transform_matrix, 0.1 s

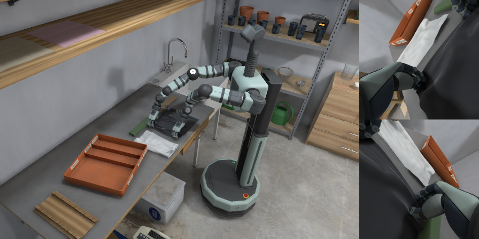R 660 -61 863, 1 0 -100, 61 79 1, 20, tips 12 23 104, 17 54 105, 3 57 105, -10 57 102. L 511 65 861, -2 1 -100, -72 -69 1, 0, tips 13 -57 96, 21 -46 103, 3 -46 103, -11 -47 102. Base. Camera 669 1354 2039, -11 -78 -62, -99 11 3
right matrix: -0.789 0.614 0.010 0.660 0.614 0.789 0.004 -0.061 -0.005 0.009 -1.000 0.863; gripper: 0.020; thumb: 0.012 0.023 0.104; index: 0.017 0.054 0.105; middle: 0.003 0.057 0.105; ring: -0.010 0.057 0.102
left matrix: 0.692 -0.721 -0.015 0.511 -0.721 -0.693 0.007 0.065 -0.015 0.006 -1.000 0.861; gripper: 0.000; thumb: 0.013 -0.057 0.096; index: 0.021 -0.046 0.103; middle: 0.003 -0.046 0.103; ring: -0.011 -0.047 0.102
base: 0.000 0.000 0.000

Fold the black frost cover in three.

right matrix: -0.789 0.614 0.008 0.661 0.614 0.789 0.005 -0.062 -0.003 0.009 -1.000 0.862; gripper: 0.025; thumb: 0.013 0.018 0.105; middle: 0.003 0.058 0.105
left matrix: 0.694 -0.720 -0.014 0.512 -0.720 -0.694 0.011 0.066 -0.017 0.002 -1.000 0.862; thumb: 0.017 -0.072 0.086; index: 0.017 -0.034 0.097; middle: 0.003 -0.040 0.100
